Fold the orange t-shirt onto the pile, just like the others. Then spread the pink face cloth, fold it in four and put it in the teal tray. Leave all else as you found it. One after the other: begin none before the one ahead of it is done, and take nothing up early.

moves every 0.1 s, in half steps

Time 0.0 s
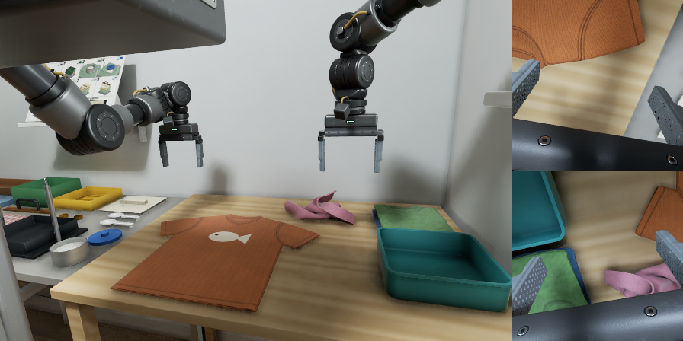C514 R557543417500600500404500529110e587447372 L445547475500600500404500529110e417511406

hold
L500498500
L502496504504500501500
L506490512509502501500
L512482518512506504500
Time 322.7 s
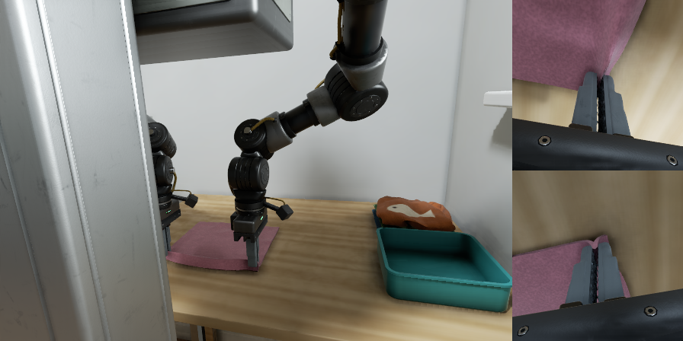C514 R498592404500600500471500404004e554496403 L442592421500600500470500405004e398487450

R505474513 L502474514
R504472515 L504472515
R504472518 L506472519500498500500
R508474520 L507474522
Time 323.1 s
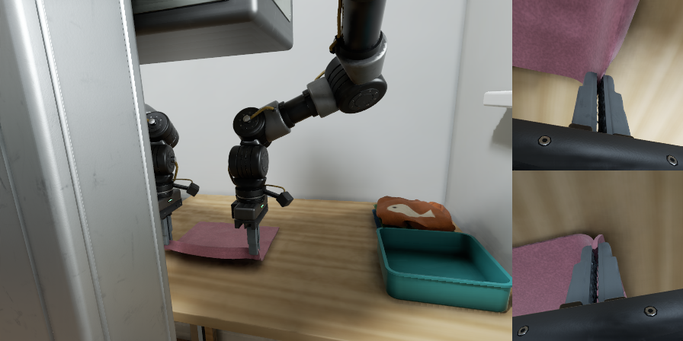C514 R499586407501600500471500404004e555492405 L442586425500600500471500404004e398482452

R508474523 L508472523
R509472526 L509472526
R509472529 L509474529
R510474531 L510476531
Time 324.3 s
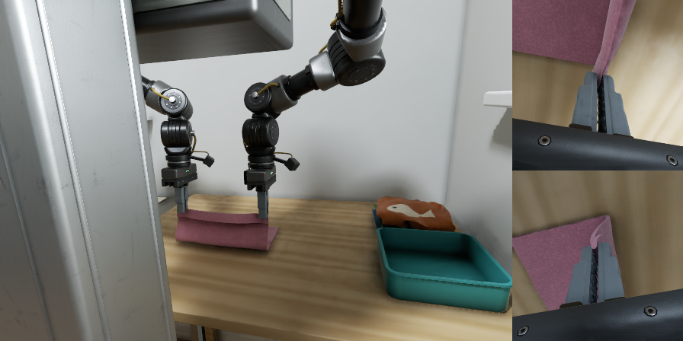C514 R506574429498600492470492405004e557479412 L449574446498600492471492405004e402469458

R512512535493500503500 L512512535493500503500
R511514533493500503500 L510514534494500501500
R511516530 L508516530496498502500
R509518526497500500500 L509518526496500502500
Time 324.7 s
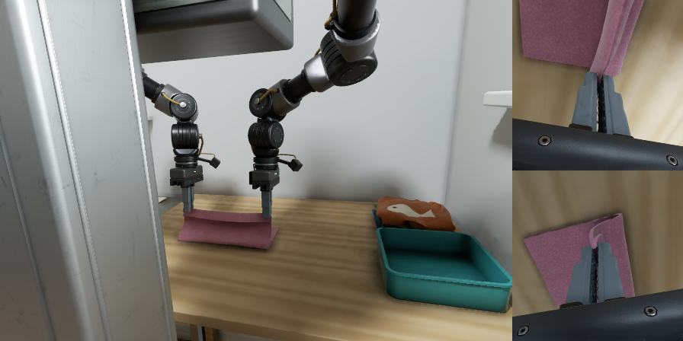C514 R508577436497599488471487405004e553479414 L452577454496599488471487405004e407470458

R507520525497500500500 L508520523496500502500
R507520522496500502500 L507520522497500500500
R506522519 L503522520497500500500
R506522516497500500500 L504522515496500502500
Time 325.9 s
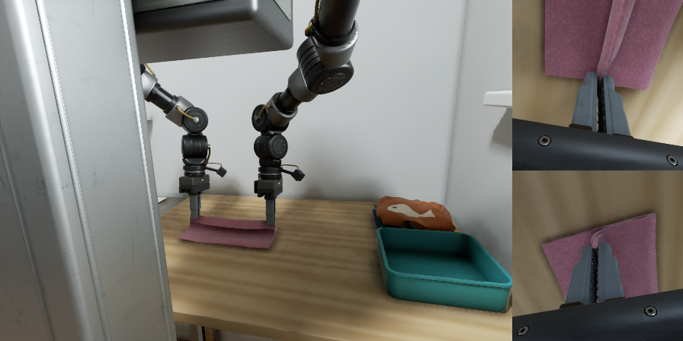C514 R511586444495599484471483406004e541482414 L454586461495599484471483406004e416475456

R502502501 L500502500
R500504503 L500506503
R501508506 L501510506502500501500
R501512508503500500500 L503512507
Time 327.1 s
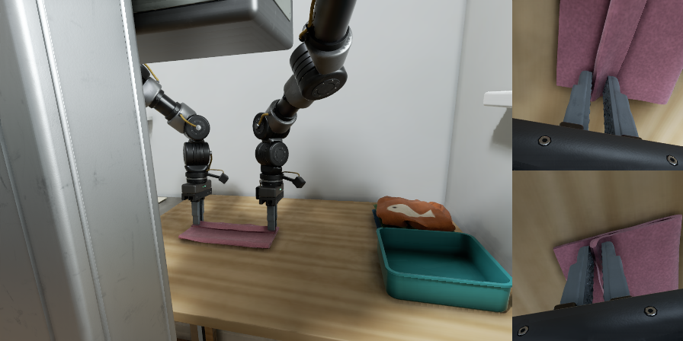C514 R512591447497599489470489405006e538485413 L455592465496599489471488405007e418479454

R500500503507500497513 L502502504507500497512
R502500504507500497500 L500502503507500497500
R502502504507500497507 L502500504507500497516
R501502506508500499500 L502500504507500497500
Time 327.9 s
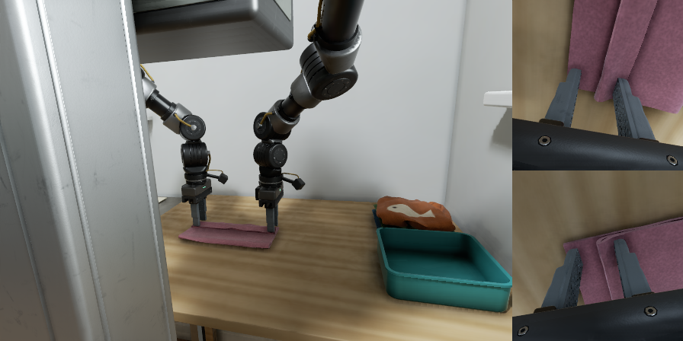C514 R513592450500600499470499405033e543485412 L456592467499600499471499404034e415479454

L500500500501500498500
hold
hold
R500504503 L500502503
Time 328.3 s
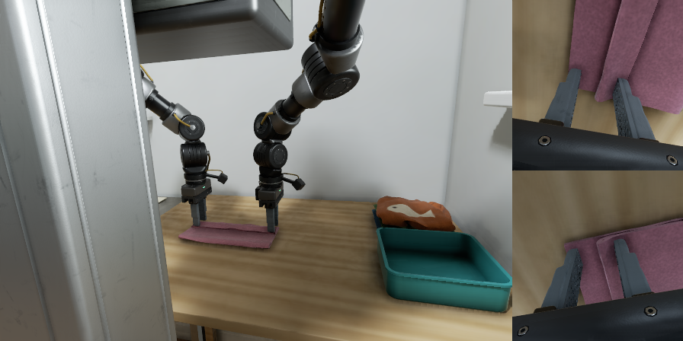C514 R513592450500600500470500405033e544485412 L456592467500600500471499404034e414479454

R501506506 L501504506
R500506507 L501506508
R503504510 L503504510
R503502510 L505502511
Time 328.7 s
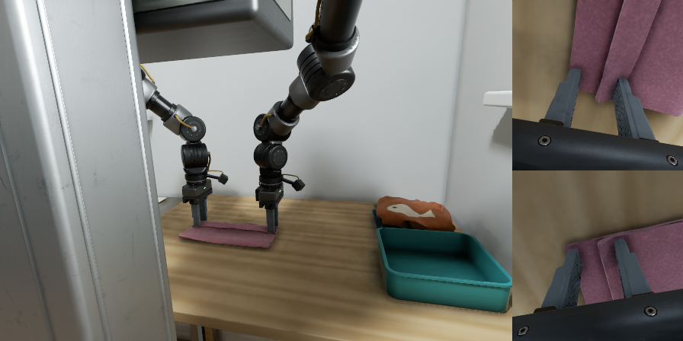C514 R513593451500600500470500405033e541486412 L456593469500600499471499404034e416480454

R505502511 L504500512
R505502513 L505500513
R504500515 L505500513
R504500515 L505502513
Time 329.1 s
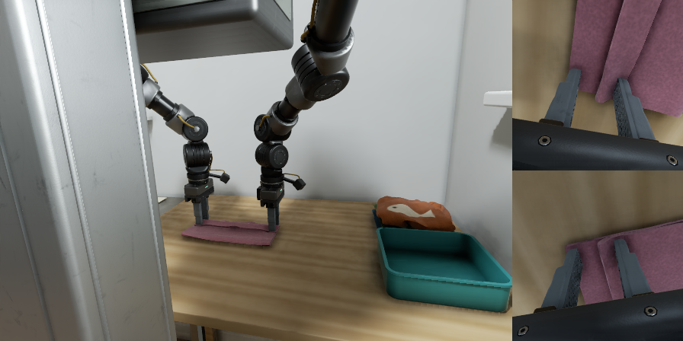C514 R514593454500600500470500405033e538486412 L457593471500600499471499404034e418480453

R504500515 L504502515503500500500
R504502515 L504500515
R504502515 L504500515
R504502515 L505502513
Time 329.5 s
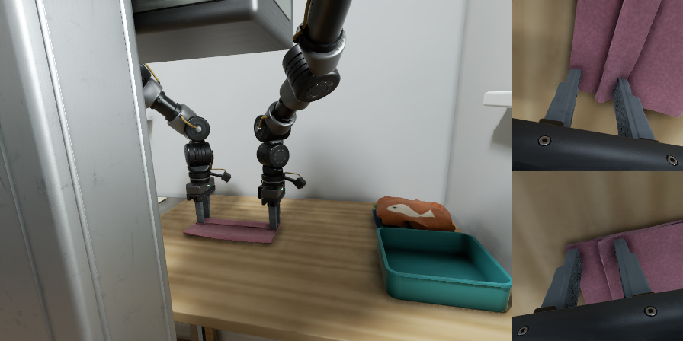C514 R515593457500600500470500405033e533486412 L458593475500600500471500404034e420480453

R505502513 L505502513
R505502513 L505502513
R505502513e457506494 L505502513
R503504510e455510490 L504502512
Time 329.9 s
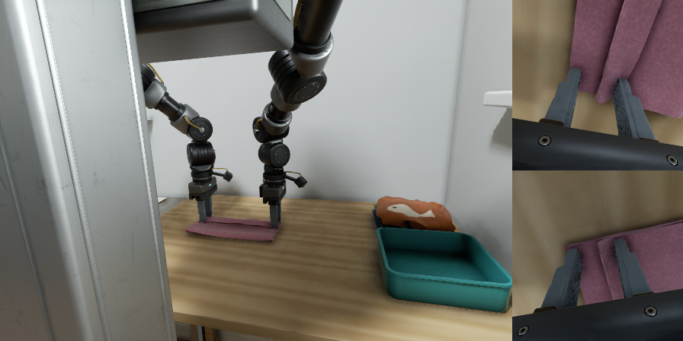C514 R516593460500600500470500405033e525487411 L459593477500600500471500404034e423480452

R502504511e459512488 L502502511
R502502514e479506495 L502504511500500500500
R504500512e499498502 L501504508
Re505498503 L502502504
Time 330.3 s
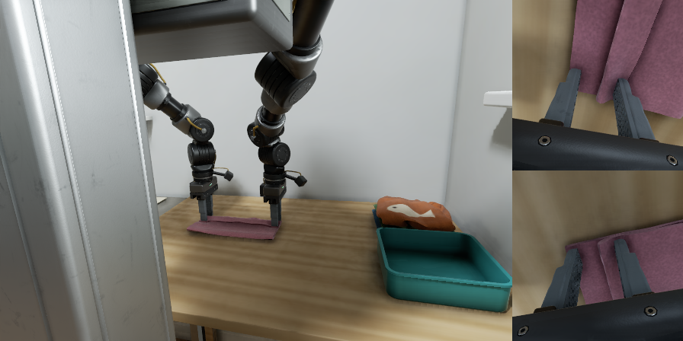C514 R516593462500600500470500404033e520488410 L459593479500600500471500404034e425481452

hold
hold
R500502500
hold
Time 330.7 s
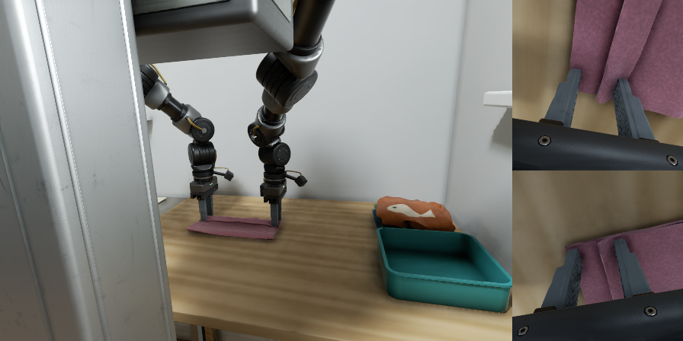C514 R516593462500600500470500405033e521488411 L460593480500600500471500404034e425481452

hold
R499504494 L499502494
R498504486e515498503 L496502488
R495506477e534502504 L496502482
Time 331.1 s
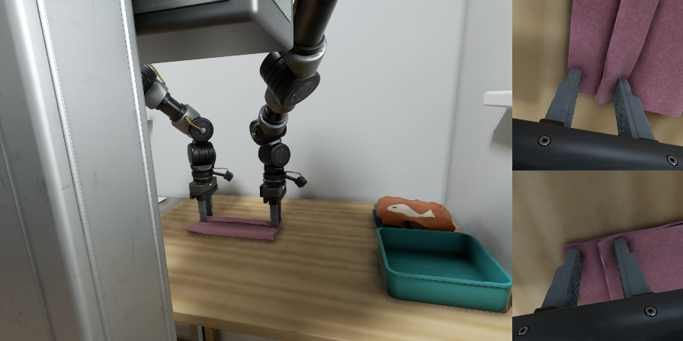C514 R516594461500600500470500405033e522488411 L459593478500600500470500404034e424481452

R494504474 L495502479
R495500477498498499500 L493502478
R493502478 L493502475
R490502476 L491502474
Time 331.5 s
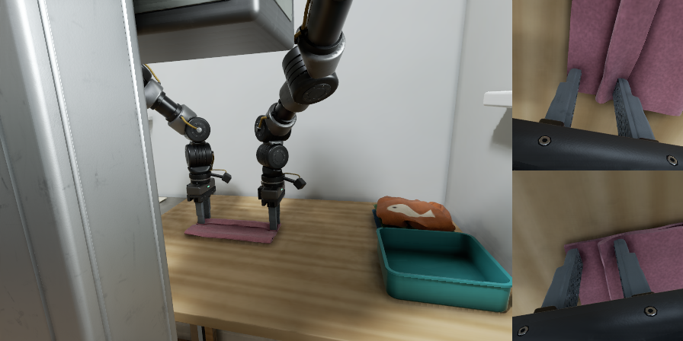C514 R514594456500600499471500404033e533487412 L458593473500600500471500404033e420480453

R492502473 L491502474
R491502471 L492502473
R492502470 L491502471
R492502470 L491504471
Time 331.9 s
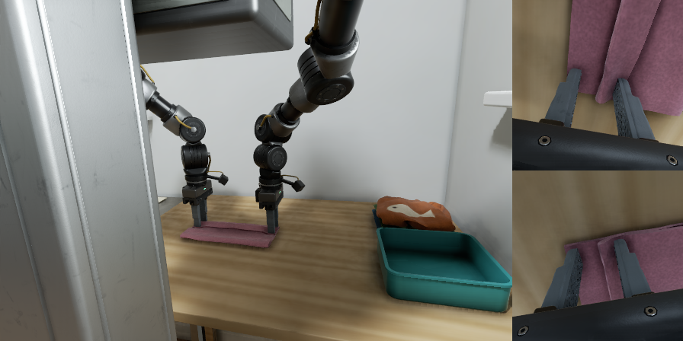C514 R513593450500600500471500404033e541488411 L456593468500600500471500404033e415480454

R492502470 L491504471
R492504470 L491502471
R492502473502500501500 L491502471
R493502475 L492504473
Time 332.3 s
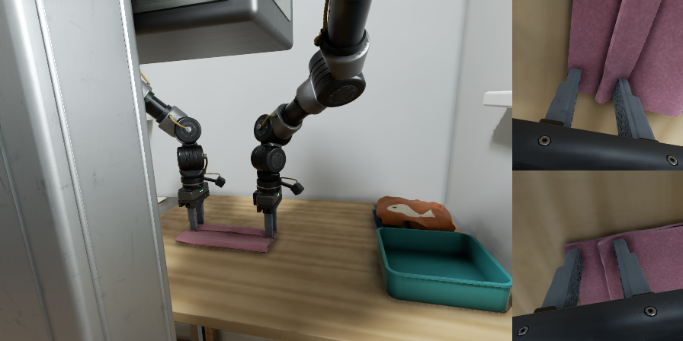C514 R511593444500600500471500404033e546489409 L454593462500600500471500404033e412480454

R493504475 L492504473
R495502477 L493502475
R493502478 L492502477
R495504479 L492504480
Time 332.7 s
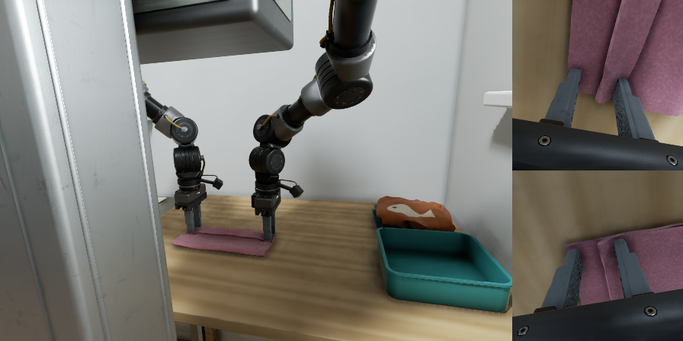C514 R510594440500600500471500404033e550490408 L453593457500600500471500404033e409480454

R496502482 L494502481
R496494488 L496494488
R496488495 L499488494
R496486499 L502486497
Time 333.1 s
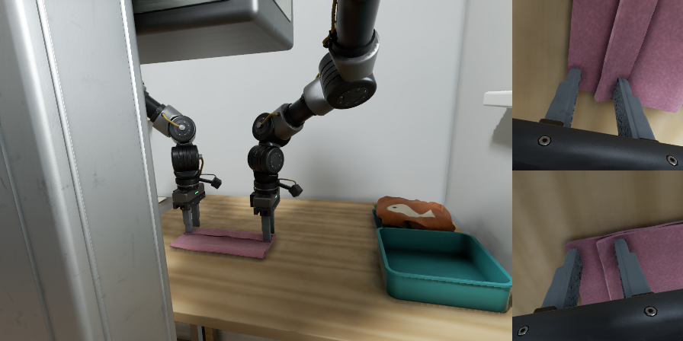C514 R509592438500600500471500404033e551490407 L453592455500600500471500404034e408480454

R494486498 L503488495
R491490491 L504490488
R489494487 L503492482
R486496485 L502496480
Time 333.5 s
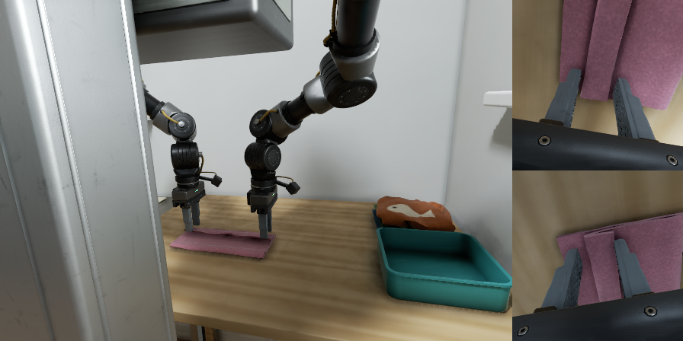C514 R507590436500600500471500404033e552490408 L453590452500600500471500404034e407479454

R486498485 L503500482
R491500489 L502500487
hold
hold
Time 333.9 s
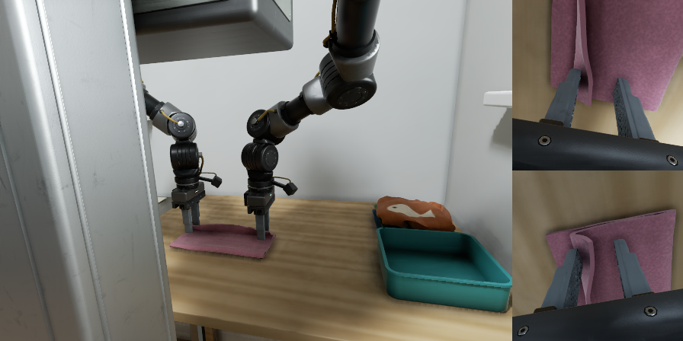C514 R505590434500600500471500404033e551491407 L454590450500600500471500404034e407479454

hold
hold
R501500508 L503500510
R504500515 L506500519
R505498521 L507498525
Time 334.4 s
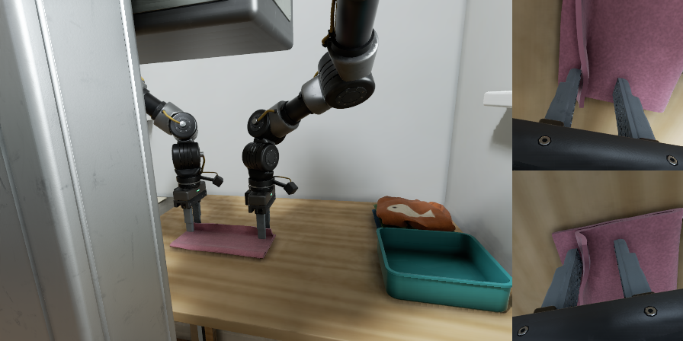C514 R506590436500600500471500404033e551490408 L454590453500600500470500404034e408479454

R505498523 L507498525
R507498525498500499500 L508496527
R507496525 L508494530
R509494526 L508490530
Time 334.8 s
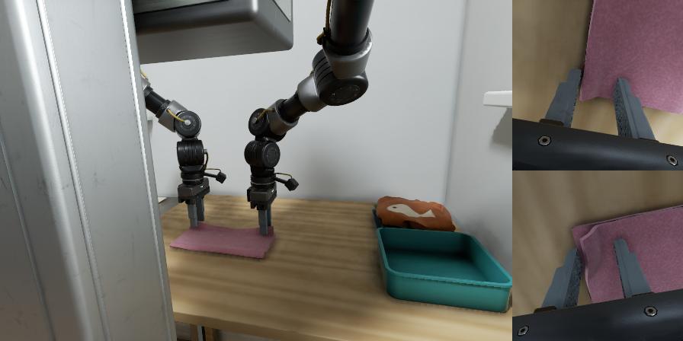C514 R507589442500600499471499404033e548489409 L456589459500600500471500404034e410478455

R510492527 L508486527
R508488523 L504482518500494500500
R507484517 L501482506500490500500
R507482507 L499482502500488500500
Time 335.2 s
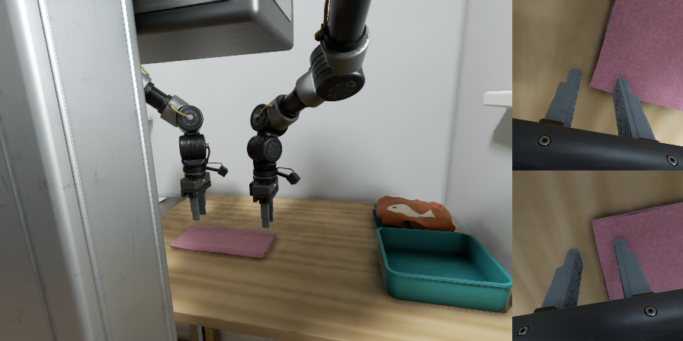C514 R509586446500600499471499404033e547486411 L457585462500600500475500403034e411475456

R508480499 L497482500500486500500
R509478494 L497480498500486500500
R510478493 L498480496500488500500
R511478491 L497482498500488500500
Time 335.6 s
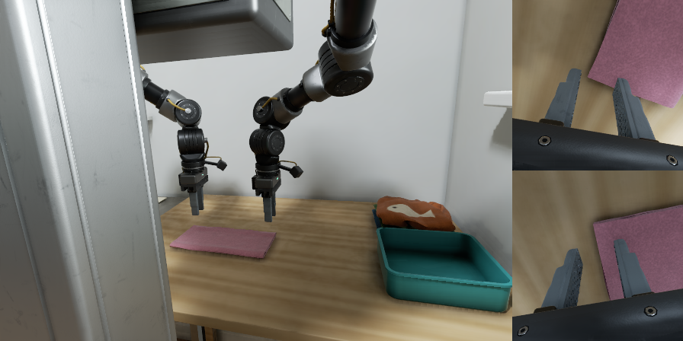C514 R511582445500600500471500404033e551484411 L456581462500600500485500401034e409473457

R511478488 L497484498500488500500
R510478485 L498484496500490500500
R512478484 L499484494500490500500
R510478483 L498486496500490500500
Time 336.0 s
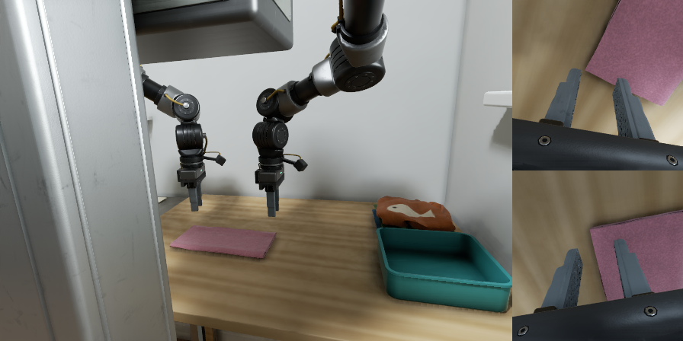C514 R514577442501600500471500404033e557482411 L456577461500600500493500400034e406472457

R509482484 L496488495500492500500
R504490491 L498492496
hold
hold
R500500500
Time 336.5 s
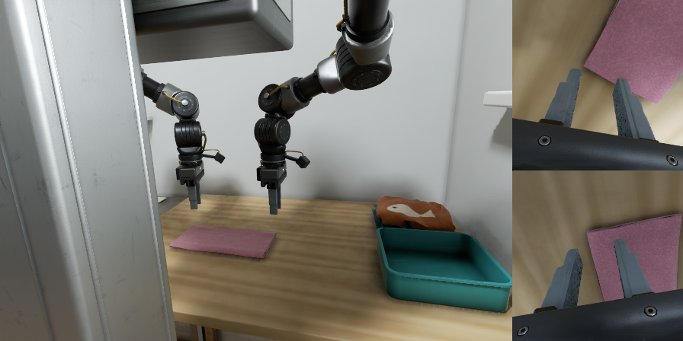C514 R514575440500600500471500404033e560481410 L455576461500600500496500400034e405471458

R500498497 L500500500500498500500
R500490490 L500500497500492500500
R502480484500498497500e509478509 L497500493500488500500
R502474477e508464516 L497500490500484500500
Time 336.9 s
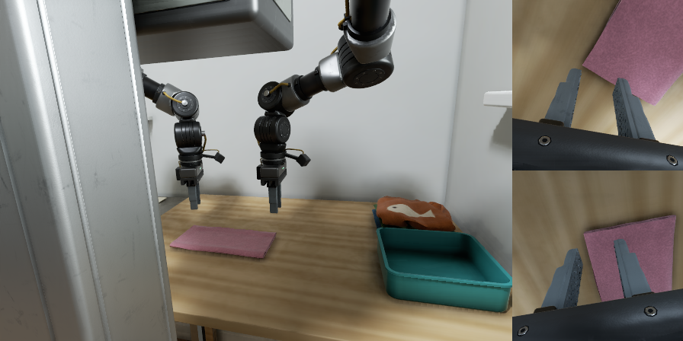C514 R515573438501600499472500404033e561479411 L455576460500600500501500400034e405472458

R501472474498498496500e507462515 L497502490500480500500
R501470471498498496500e504462515 L497502490500478500500
R499468470498498496500e501460516 L499502492500478500500
R500466468498496496500e501458516 L499502492500476500500
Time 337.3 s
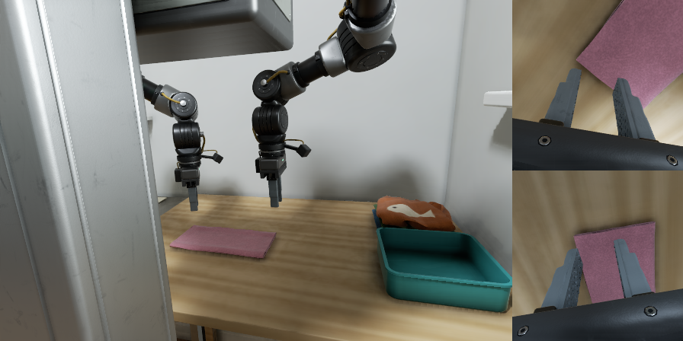C514 R515566432504600499473500404033e563471414 L455576458500600500517500401034e404473457

R500466466498496496500e496458517 L497502490500474500500
R499466463497496493500e493456517 L495504489500474500500
R499464463e488456516 L497504490500474500500
R498464462496498495500e486452517 L498504489500472500500
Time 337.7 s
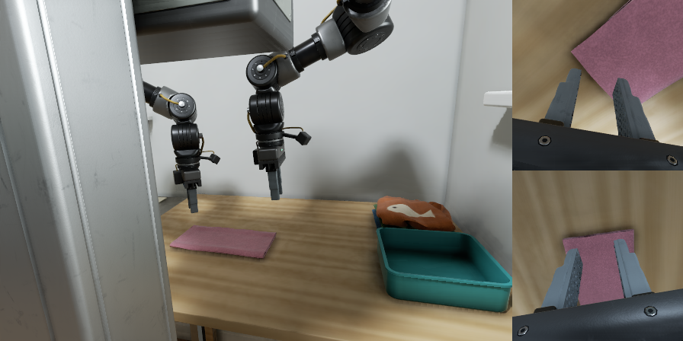C514 R515558424508600498476500403033e562461418 L454577456500600500537500407034e402475456

R497464459496496495500e480448518 L496506488500472500500
R496464458497496493500e476452517 L496506488500472500500
R497466456497496493500e474452516 L497506490500472500500
R495466455497496493500e468458514 L497508490500470500500
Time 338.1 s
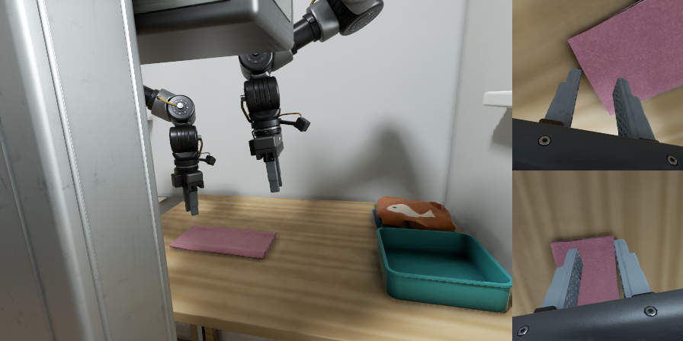C514 R514550415512599497478500402033e557450421 L453579454500600500556500417034e401478455

R494466457496496492500e464458513 L497508490500470500500
R492468455494496491500e456460513 L497508490500470500500
R492470455494496491500e456468510 L497510490500472500500
R492470455496496492500e455476508 L497514490500472500500
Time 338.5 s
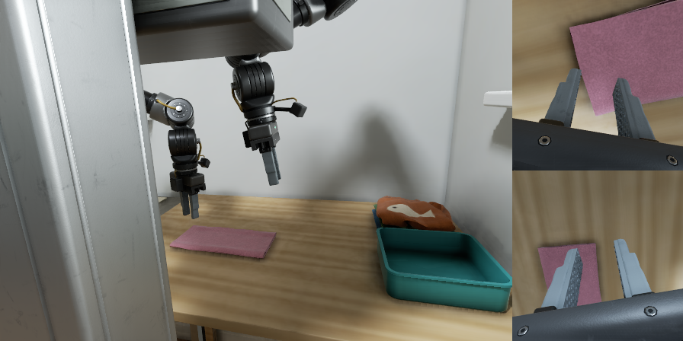C514 R513543405518598494481498402033e548442424 L453581452500600500573500432034e399481453

R494472457496496492500e458480507 L499516492500472500500
R494474457496498492500e449474506 L500516490500474500500
R493474458496496492500e440466502 L499518492500476500500
R493476461496496492500e446470501 L497518493500476500500
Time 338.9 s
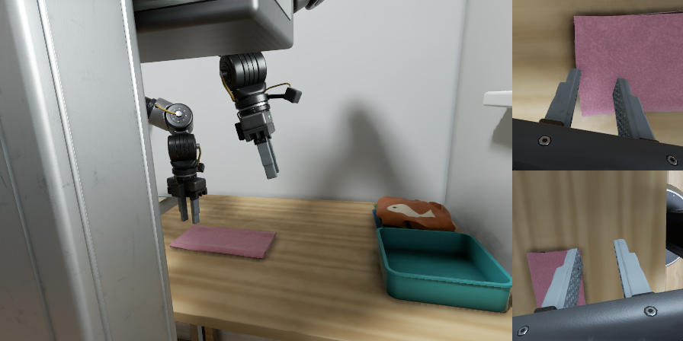C514 R511537396525597493484497401033e537435425 L452584450500600500586500448034e399485451

R493480461496498492500e456484500 L496520492500478500500
R492480463496498492500e458490500 L499516494500480500500
R493484465496498492500e463496501 L500518493500480500500
R495484469497498493500 L499516494500482500500
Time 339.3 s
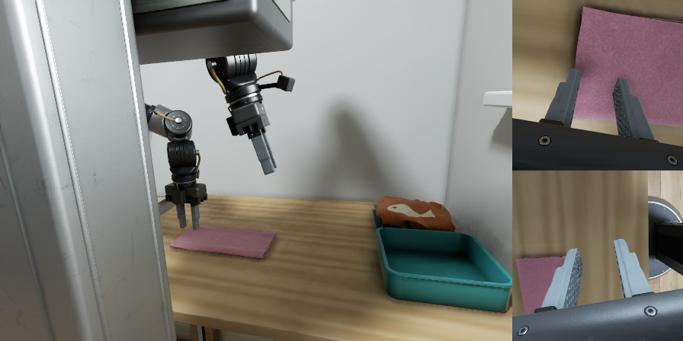C514 R510533387530595491485495401033e527433425 L452589448500600499593500464034e399488449

R494486474498498496500 L500514497500484500500
R496492485
R499498494
L500500500
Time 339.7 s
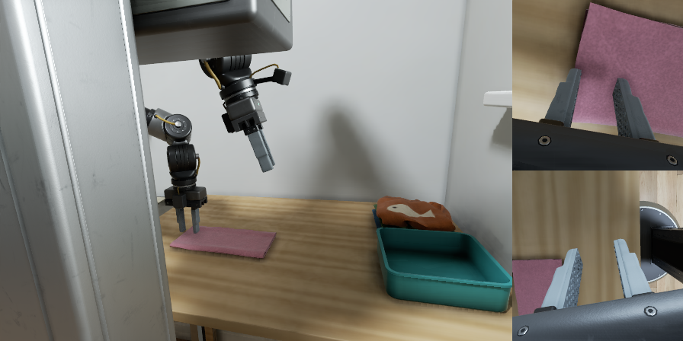C514 R509531384532594490486494401033e523432425 L452590448500600499595500470034e399490448

hold
L500500500500500500505
L500502500
L500504500
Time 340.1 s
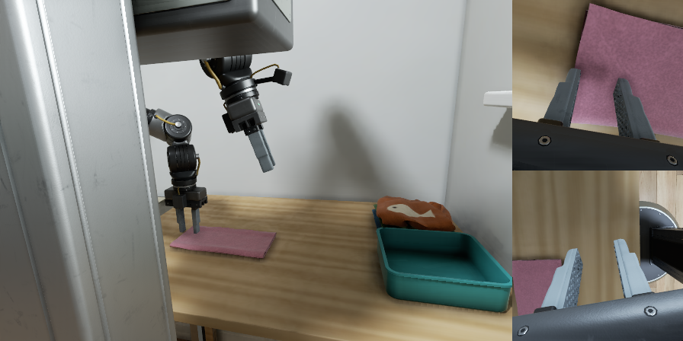C514 R509531384532594490486494401033e523432425 L452591448500600499595500470039e399490448

L501506498
L501506498
L500506500
L500506500
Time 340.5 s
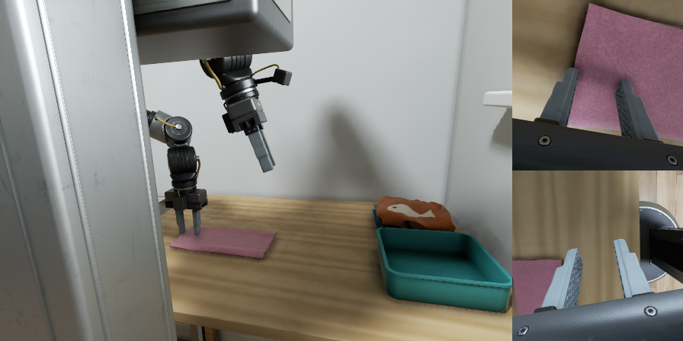C514 R509531384532594490486494401033e523432425 L452592448500600499595500470039e399491447

L500506500
L500504500
L500504500
L500506500
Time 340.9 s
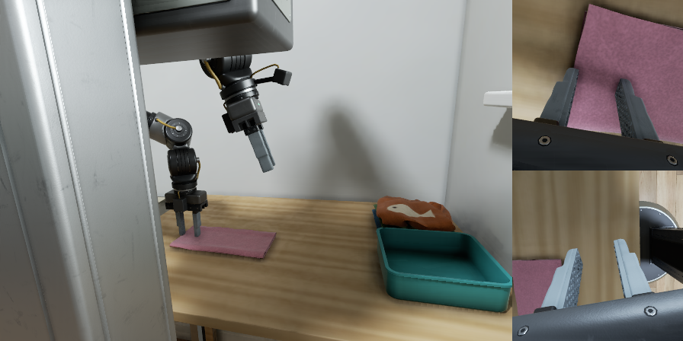C514 R509531384532594490486494401033e523432425 L452593448500600499595500470039e399491447

L501506498
L501506498
L498506499
L498506499
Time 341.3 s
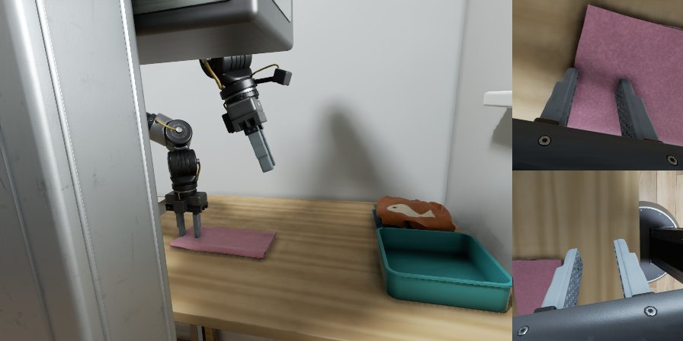C514 R509531384532594490486494401033e523432425 L452594448500600500596500470039e399492447

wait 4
L500506500
L500506500500500500495
hold
L498506499500500500495
L498506499
